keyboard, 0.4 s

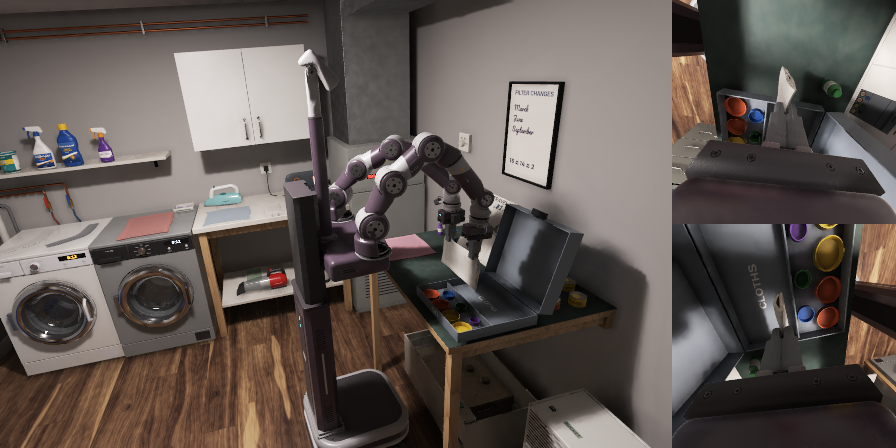R 455 670 1286, -8 100 -1, -97 -8 -24, 4. L 414 668 1452, -2 100 1, 97 2 23, 4. Base. Camera 1724, -3 37 93, 100 8 0

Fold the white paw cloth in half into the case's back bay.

R> d74 f2 s57 i2 l6 x1 L> d73 f2 s62 i3 l14 x1
